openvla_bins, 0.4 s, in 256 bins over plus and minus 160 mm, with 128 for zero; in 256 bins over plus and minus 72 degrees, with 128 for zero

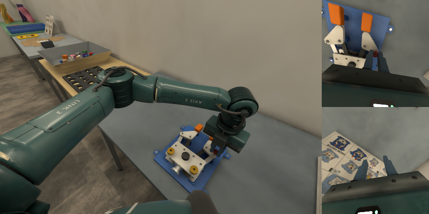R 425 118 304, 0 77 64, -10 -64 76, 44. L 189 149 449, 0 76 64, 72 45 -53, 14. Base. Head 15 40. Camera 484, 0 -76 -65

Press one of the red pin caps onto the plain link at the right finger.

128 128 128 128 128 128 102 127 131 131 128 127 128 14 128 128 128 128 128
